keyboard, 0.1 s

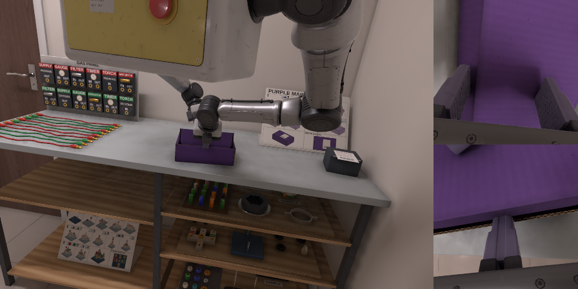R -7 323 887, -1 83 55, 100 0 2, 0. L -26 319 1020, 36 79 -50, 1 -54 -84, 78. Base. Camera 415, 3 34 94, 99 -10 0

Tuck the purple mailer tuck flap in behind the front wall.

R> f2 s1 L> s1 i1 x1
